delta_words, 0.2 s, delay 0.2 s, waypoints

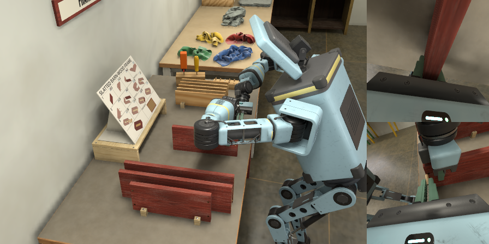R 232 980 1456, -20 50 -84, -97 0 23, 6. L 178 1039 1403, 0 100 0, 22 0 97, 19. Base. Camera 1117, -2 55 84, 100 3 0

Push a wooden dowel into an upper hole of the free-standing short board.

R left 6 down 24 near 15 close 6 L right 0 tipaway 1 close 19 B500500500
